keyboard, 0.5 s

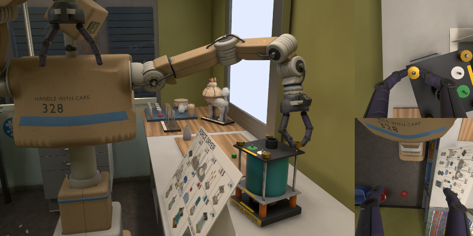R -287 52 823, 0 100 0, 99 0 17, 126, tips 0 -74 146, 0 74 147. L 372 323 896, 6 96 -27, -98 1 -18, 19, tips 0 18 146, 0 -18 146. Base. Camera 576, 0 26 97, 100 2 0

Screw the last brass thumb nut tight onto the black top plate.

R> s1 L> d1 f5 s1 i13 j3 x15
